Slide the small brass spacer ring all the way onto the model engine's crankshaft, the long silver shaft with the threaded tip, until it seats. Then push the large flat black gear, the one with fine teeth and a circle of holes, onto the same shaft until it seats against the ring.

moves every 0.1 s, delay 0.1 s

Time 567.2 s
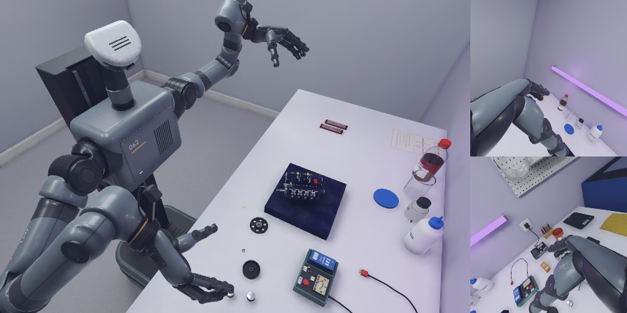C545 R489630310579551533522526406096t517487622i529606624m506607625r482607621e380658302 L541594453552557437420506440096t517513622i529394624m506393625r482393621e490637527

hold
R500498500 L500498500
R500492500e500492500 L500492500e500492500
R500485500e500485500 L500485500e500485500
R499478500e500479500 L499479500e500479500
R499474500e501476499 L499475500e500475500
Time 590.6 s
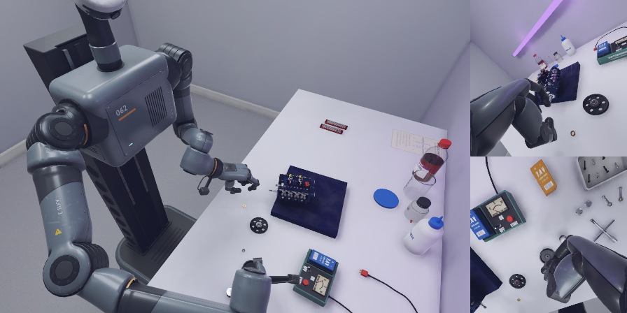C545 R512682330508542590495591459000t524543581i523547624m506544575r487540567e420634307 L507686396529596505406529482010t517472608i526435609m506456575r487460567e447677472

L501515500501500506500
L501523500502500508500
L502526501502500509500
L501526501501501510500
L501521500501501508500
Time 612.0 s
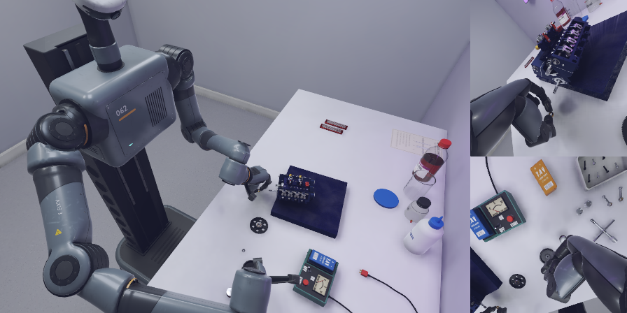C545 R512682330508542590495591459000t524543581i523547624m506544575r487540567e420634307 L521702410504599512423511438000t517467608i525446610m506455565r487458558e456677466

hold
hold
hold
L499499500498499498500
L499498500497498495500
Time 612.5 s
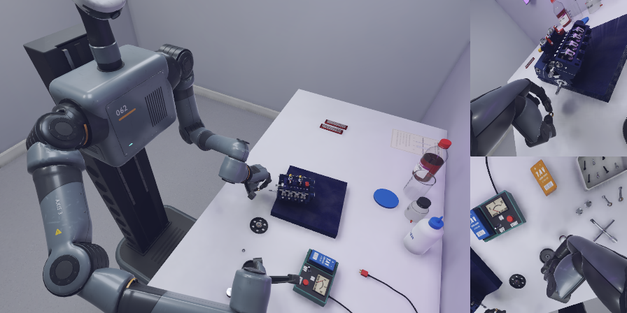C545 R512682330508542590495591459000t524543581i523547624m506544575r487540567e420634307 L521701410505599511423511437000t517467608i525446610m506455565r487458558e455677465

L498498500495497492500
L497498501492496489500
L497497501491495486500
L497497501490495485500
L497498500490494485500
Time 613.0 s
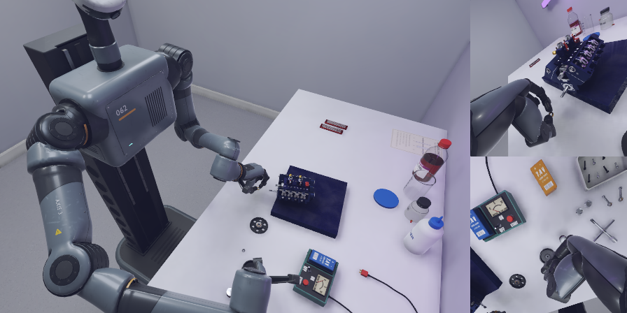C545 R512682330508542590495591459000t524543581i523547624m506544575r487540567e420634307 L520699409525597498431517430000t517467608i525446610m506455565r487458558e448678471

L497498500490494485500
L498498500491494485500
L498499500491494485500
L498500500490495485500
L498499500490495485500e495499511
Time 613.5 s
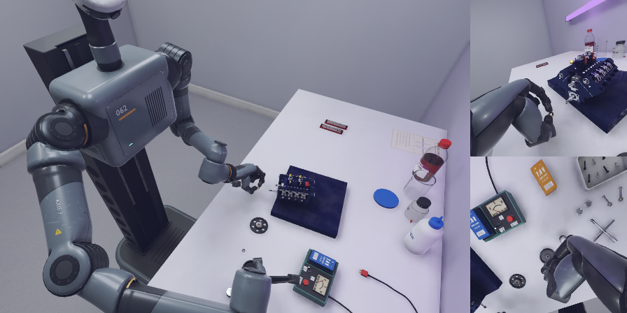C545 R512682330508542590495591459000t524543581i523547624m506544575r487540567e420634307 L520698409552584485444520420000t517467608i525446610m506455565r487458558e442677477

L499499500490494485500
L499500500491494485500
L499501499491494485500
L499502499490494485500
L500502499490495485500
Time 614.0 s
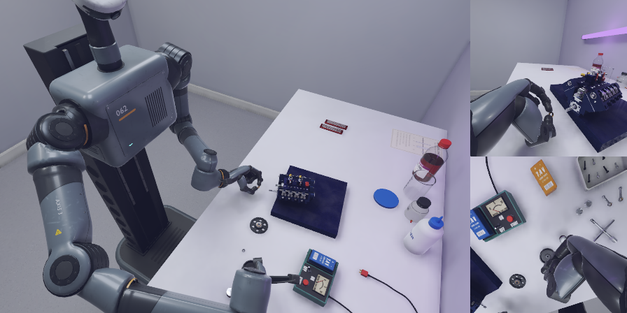C545 R512682330508542590495591459000t524543581i523547624m506544575r487540567e420634307 L520697408574563478459518411000t517467608i525446610m506455565r487458558e440676479

L500501499490495485500
L500502498490494485500
L501502498490494485500e505501494
L501502498491495485500
L501503499491494485500
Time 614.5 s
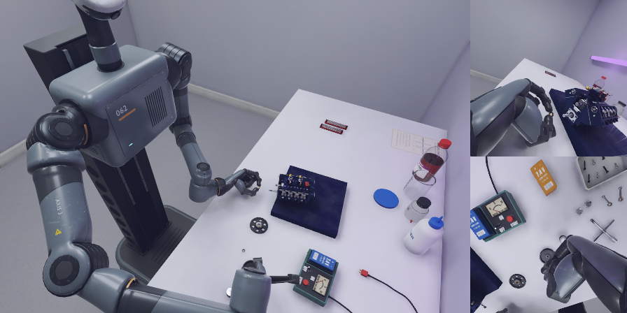C545 R512682330508542590495591458000t524543581i523547624m506544575r487540567e420634307 L521698407592533477473510404000t517467608i525446610m506455565r487458558e441677477

L501503498491494486500
L501502498491495487500
L501502498493497490500
L500501499496498494500
hold
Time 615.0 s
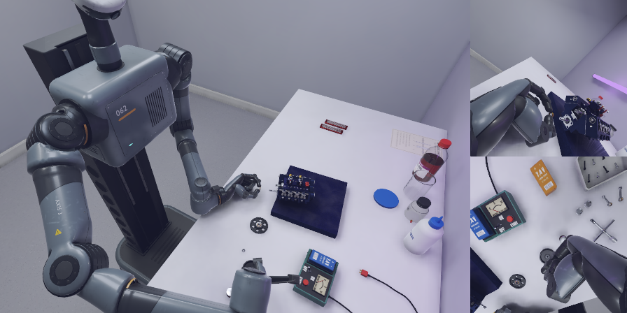C545 R512682330508542590495591458000t524543581i523547624m506544575r487540567e420634307 L522698407597513481480502402000t517467608i525446610m506455565r487458558e443677472

hold
L500500500500500500500
hold
L501500500
L504500500
L507500499
L511500498500500501500
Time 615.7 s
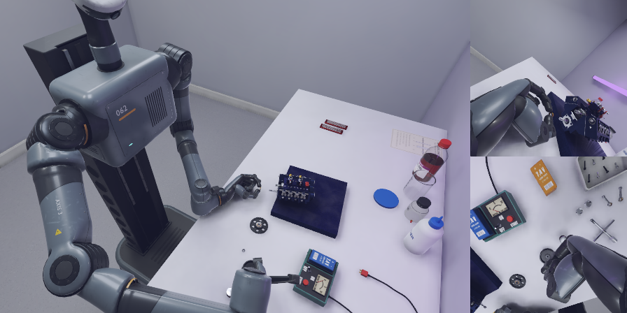C545 R512682330508542590495591458000t524543581i523547624m506544575r487540567e420634307 L523698406597513481481502402000t517467608i525446610m506455565r487458558e444677472

L513500497500499502500
L511500497500499502500
L508500498
hold
hold
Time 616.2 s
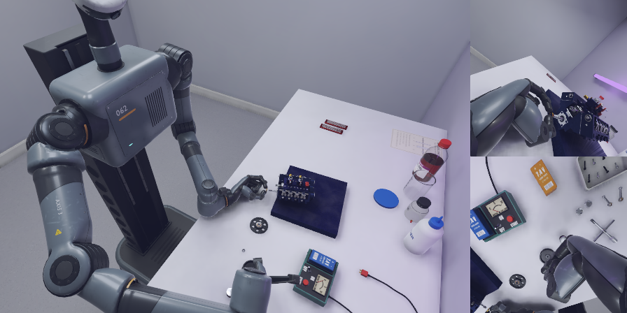C545 R512682330508542590495591459000t524543581i523547624m506544575r487540567e420634307 L528698405597515482481501402000t517467608i525446610m506455565r487458558e446678469

hold
L502500500e504500502
L503500500
L504500500
L504500500
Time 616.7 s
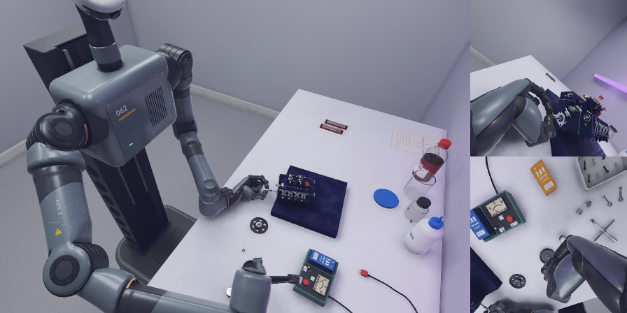C545 R512682330508542590495591459000t524543581i523547624m506544575r487540567e420634307 L529698405597515482481501402000t517467608i525446610m506455565r487458558e447678469

L504500499
L503500499
hold
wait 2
L501499500
L503499499
